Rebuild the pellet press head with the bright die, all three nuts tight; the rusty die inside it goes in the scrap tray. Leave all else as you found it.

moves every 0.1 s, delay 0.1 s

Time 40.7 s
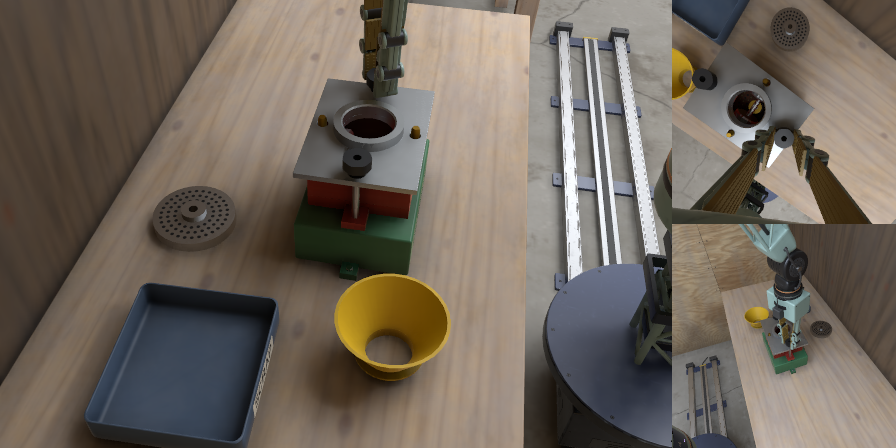C546 R517637457500600500471500596034e586457464

R500500500500491500490
R500500500500475500500
R500500500500464500500
R500500500500461500500
R500500500500461500500
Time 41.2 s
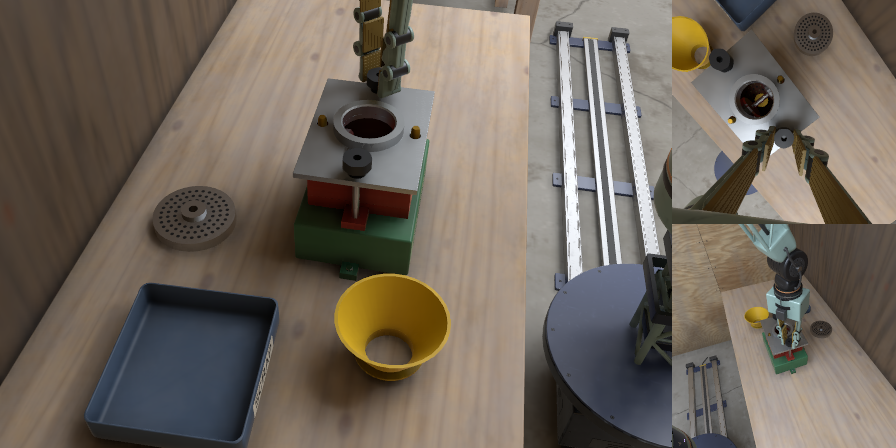C546 R517637457500600500435500576034e586457464

R500500500500461500500
R500500500500461500500
R500499500500461500500
R500499500500461500500
R500499500500460500500
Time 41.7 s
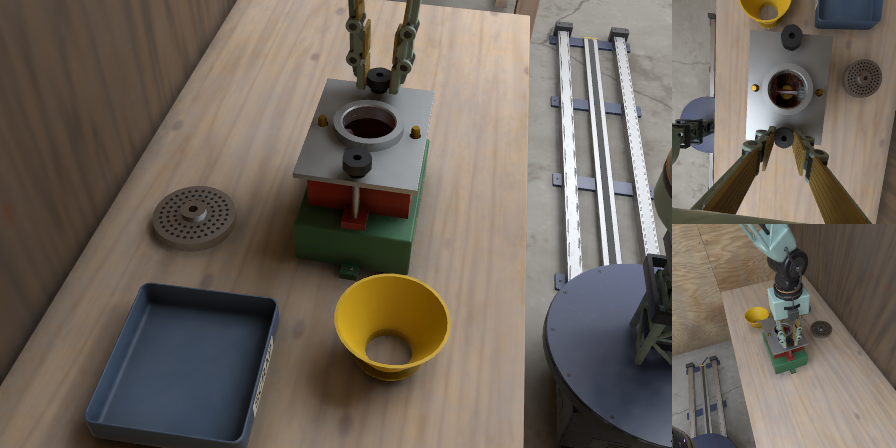C546 R517637457500600500401500511034e586457464

R500499500500460500500
R500499500500461500500
R500499500500461500500
R500499500500461500500
R500499500500460500500
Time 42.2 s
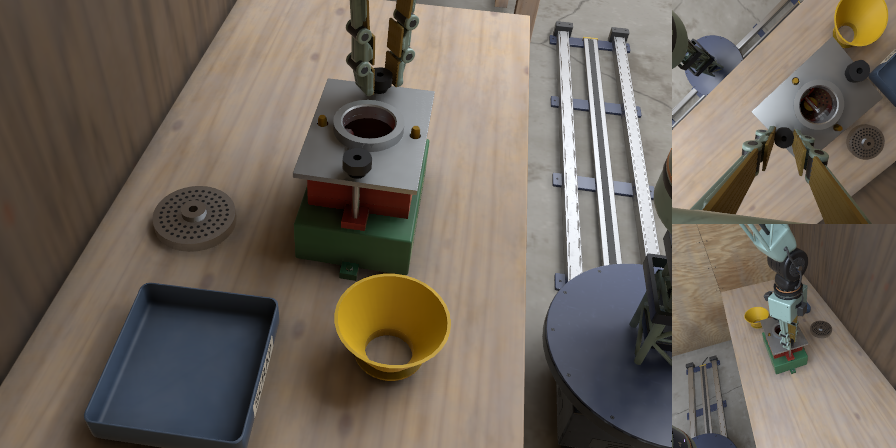C546 R517637457500600500420500440034e586457464

R500499500500461500500
R501499500500461500500
R501499500500461500500
R501499500500461500500
R501499500500461500500
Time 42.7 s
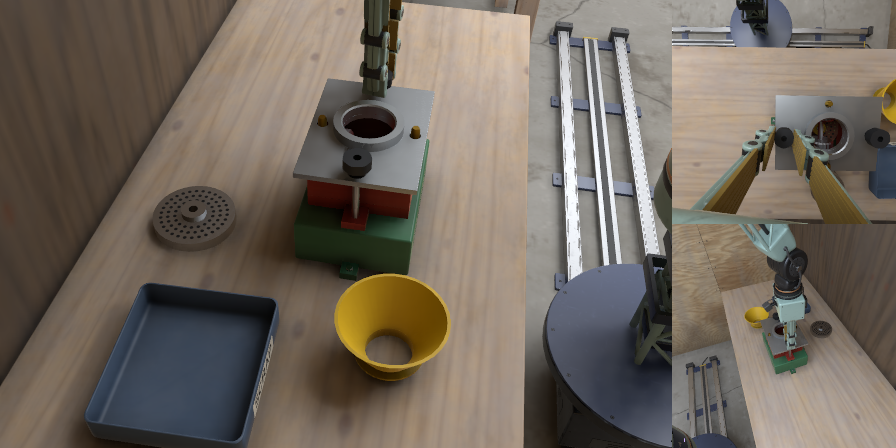C546 R517637457500600500483500401034e586457464

R501498500500461500500
R501498500500460500500
R501498500500460500500
R501498500500461500500
R500498500500461500500
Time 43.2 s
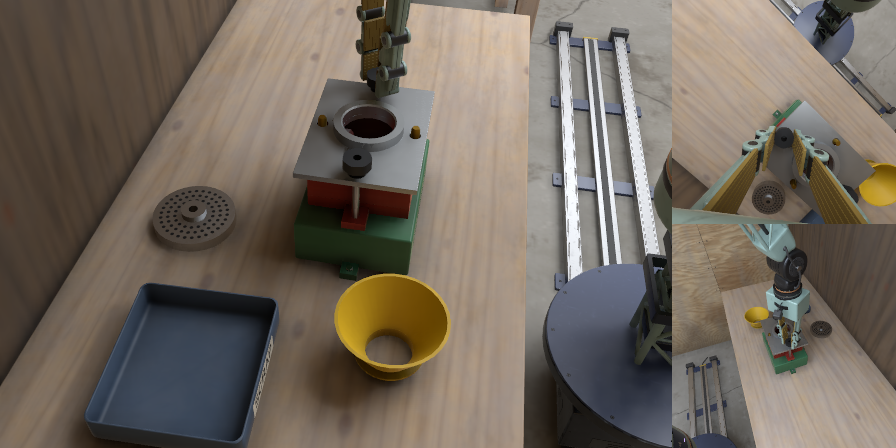C546 R517637457500600500555500417034e586456464

R500498500500461500500
R500498500500461500500
R500498500500460500500
R500498500500461499500
R500498500500461500500
